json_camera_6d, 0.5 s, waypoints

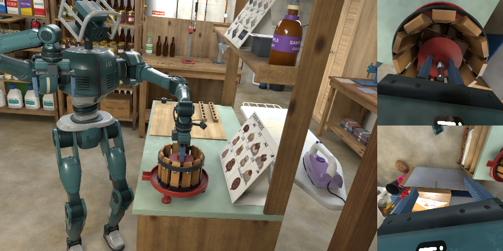R -485 -119 1109, -10 91 41, 94 -6 35, 110. L -30 126 1261, -8 91 41, 13 42 -90, 35. Base. Camera 798, 9 -91 -41
{"right": {"position": [-0.485, -0.119, 1.109], "rotation": [-0.337, -0.415, 0.845, 0.937, -0.056, 0.346], "gripper": 0.110}, "left": {"position": [-0.030, 0.126, 1.261], "rotation": [0.988, 0.019, 0.152, 0.131, 0.416, -0.900], "gripper": 0.035}, "base": [0.000, 0.000, 0.000]}

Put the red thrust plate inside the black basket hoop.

{"right": {"position": [-0.485, -0.119, 1.110], "rotation": [-0.337, -0.415, 0.845, 0.937, -0.056, 0.346], "gripper": 0.110}, "left": {"position": [-0.031, 0.127, 1.262], "rotation": [0.988, 0.018, 0.152, 0.131, 0.415, -0.900], "gripper": 0.050}, "base": [0.000, 0.000, 0.000]}
